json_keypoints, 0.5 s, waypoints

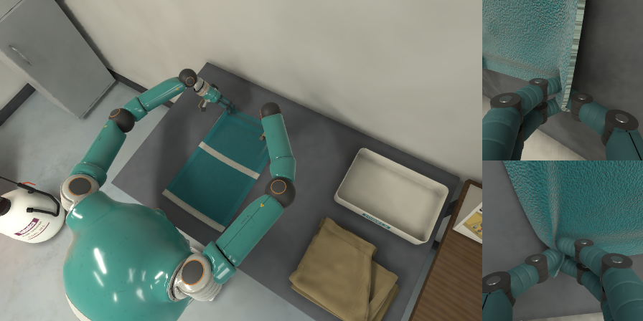R 694 -116 29, 22 7 -97, 0 100 7, 0, tips 0 -11 144, 12 2 146, -12 3 146. L 694 104 33, 21 -57 -79, 16 82 -55, 0, tips 0 5 146, 12 -5 147, -12 -4 146. Base. Camera 164 -422 1170, 28 28 -92, 53 -84 -10
{"right": {"points": [668.3, -123.9, 146.1, 694.3, -125.5, 28.5, 694.2, -105.6, 30.0], "thumb": [0.0, -10.9, 144.2], "index": [11.5, 1.8, 146.4], "middle": [-11.5, 2.8, 145.5]}, "left": {"points": [669.6, 172.2, 128.1, 695.9, 111.7, 27.4, 692.7, 95.3, 38.4], "thumb": [0.0, 5.3, 145.6], "index": [11.5, -4.9, 147.4], "middle": [-11.5, -4.5, 146.3]}, "base": [0.0, 0.0, 0.000]}

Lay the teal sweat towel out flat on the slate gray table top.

{"right": {"points": [672.9, -122.8, 145.0, 697.1, -125.5, 27.0, 697.1, -105.6, 28.3], "thumb": [0.0, 16.9, 127.4], "index": [11.5, -21.9, 131.8], "middle": [-11.5, -17.7, 133.3]}, "left": {"points": [673.0, 171.9, 127.6, 698.7, 111.7, 26.5, 695.5, 94.8, 37.8], "thumb": [0.0, -25.6, 123.9], "index": [11.5, 22.0, 131.9], "middle": [-11.5, 19.0, 132.6]}, "base": [-0.2, 0.0, 0.000]}
